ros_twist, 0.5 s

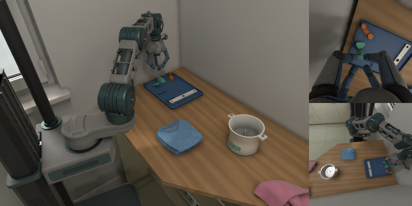R 542 383 124, 2 1 -100, -20 -98 -2, 29, tips 0 -24 157, 24 0 157, 0 24 157, -24 0 157. Base. Camera 129 -781 793, 24 76 -60, 93 -36 -8

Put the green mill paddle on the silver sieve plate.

twist: {linear: {x: 0.000, y: 0.005, z: -0.031}, angular: {x: -0.02, y: 0.02, z: 0.00}}
gripper: {position: 0.029}
thumb: {thumb_x: 0.000, thumb_y: 0.000, thumb_z: 0.000}
index: {index_x: 0.000, index_y: 0.000, index_z: 0.000}
middle: {middle_x: 0.000, middle_y: 0.000, middle_z: 0.000}
ring: {ring_x: 0.000, ring_y: 0.000, ring_z: 0.000}
cmd_vel: {linear: {x: 0.000, y: 0.000}, angular: {z: 0.000}}
